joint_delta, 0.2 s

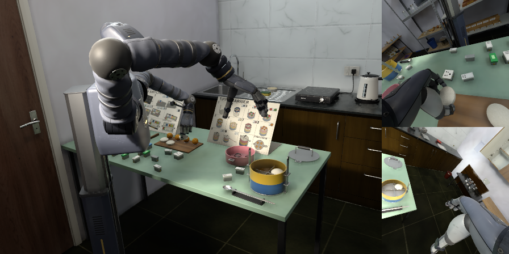R joints -6 130 26 121 105 -56 50, 462 -270 464, 0 0 -100, 100 0 0, 96, tips 15 -12 123, 21 106 124, 4 106 125, -13 107 122, -28 104 102. L joints 59 89 -94 77 128 -82 -121, 276 542 94, -17 3 -99, 15 99 0, 31, tips 15 -14 124, 15 -76 125, 6 -43 69, -10 -41 62, -22 -40 56. Torso joints 769. Base. Camera 246 -1203 764, 5 94 -33, 100 -7 -7

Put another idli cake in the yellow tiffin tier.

R501500500500500500500500 L523497533572483501602485t500496500i500504499m500500500r500500500l500500500 B500500500
